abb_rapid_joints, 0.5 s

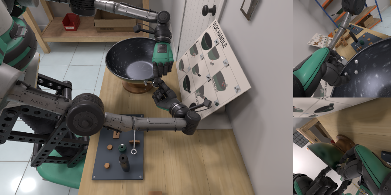R joints 53 19 -21 28 103 -105 63, 528 -147 133, -25 87 43, 1 45 -90, 6, tips 15 32 124, 17 62 125, 7 44 74, -10 42 64, -21 39 59. L joints 80 -6 -81 31 128 -74 -85, 518 -148 154, -10 -26 -96, 34 90 -28, 31, tips 17 -15 124, 16 -78 125, 6 -45 63, -10 -43 56, -22 -42 51. Torso joints 304. Base. Camera 341 -603 646, 17 60 -78, 96 -29 -1
T_ROB_R: MoveAbsJ [52.5,19.3,-20.8,27.6,102.6,-105.4,63.4], vmax, fine, tool0;
T_ROB_R: g_MoveTo 5.6;
T_ROB_R: Set_thumb [14.9,32.3,124.3];
T_ROB_R: Set_index [16.6,61.7,125.2];
T_ROB_R: Set_middle [6.6,44.1,74.0];
T_ROB_R: Set_ring [-9.7,41.6,64.3];
T_ROB_R: Set_little [-21.3,38.6,58.9];
T_ROB_L: MoveAbsJ [80.5,-6.1,-80.6,30.7,127.5,-74.1,-85.3], vmax, fine, tool0;
T_ROB_L: g_MoveTo 31.4;
T_ROB_L: Set_thumb [16.9,-14.9,124.3];
T_ROB_L: Set_index [15.7,-77.9,125.0];
T_ROB_L: Set_middle [6.1,-44.7,62.7];
T_ROB_L: Set_ring [-10.0,-43.3,55.7];
T_ROB_L: Set_little [-21.8,-41.7,50.7];
Set_torso [304.3];
Set_base [0.0,0.0,0.0];

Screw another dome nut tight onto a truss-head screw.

T_ROB_R: MoveAbsJ [52.8,19.2,-20.9,27.0,102.5,-105.5,63.1], vmax, fine, tool0;
T_ROB_R: g_MoveTo 0.0;
T_ROB_R: Set_thumb [15.0,35.3,124.4];
T_ROB_R: Set_index [16.5,55.6,125.4];
T_ROB_R: Set_middle [6.6,44.1,74.2];
T_ROB_R: Set_ring [-9.7,39.9,65.9];
T_ROB_R: Set_little [-21.0,38.4,58.6];
T_ROB_L: MoveAbsJ [80.5,-6.5,-80.6,29.9,127.6,-74.3,-85.8], vmax, fine, tool0;
T_ROB_L: g_MoveTo 16.8;
T_ROB_L: Set_thumb [15.2,-34.9,120.3];
T_ROB_L: Set_index [16.8,-64.6,123.9];
T_ROB_L: Set_middle [6.1,-44.2,63.5];
T_ROB_L: Set_ring [-10.1,-43.6,55.5];
T_ROB_L: Set_little [-21.4,-41.7,50.7];
Set_base [0.0,0.2,0.0];
